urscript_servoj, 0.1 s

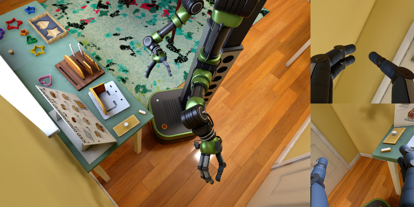R joints -11 -20 74 86 -99 -13, 242 45 924, 27 94 -22, 89 -33 -32, 126, tips 0 -75 146, 12 74 147, -12 74 147. L joints 59 -8 121 -52 -83 -29, 207 695 1157, 14 92 -36, -93 0 -36, 24, tips 0 21 145, 12 -20 147, -12 -20 147. Torso joints 803. Base. Camera 493 748 1927, -17 -45 -88, -97 22 7
servoj([-0.1988, -0.3410, 1.2942, 1.5002, -1.7350, -0.2279]) # right
rq_move(0) # right
set_thumb([0.000, -0.075, 0.146]) # right
set_index([0.012, 0.074, 0.147]) # right
set_middle([-0.012, 0.074, 0.147]) # right
servoj([1.0293, -0.1475, 2.1097, -0.9157, -1.4427, -0.5030]) # left
rq_move(207) # left
set_thumb([0.000, 0.021, 0.145]) # left
set_index([0.012, -0.020, 0.147]) # left
set_middle([-0.012, -0.020, 0.147]) # left
set_torso([0.803])
set_base([0.000, 0.000, 0.0000])

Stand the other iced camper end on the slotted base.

servoj([-0.1986, -0.3348, 1.2774, 1.4985, -1.7344, -0.2385]) # right
servoj([1.0290, -0.1498, 2.1019, -0.9171, -1.4366, -0.4947]) # left
rq_move(208) # left
set_torso([0.794])
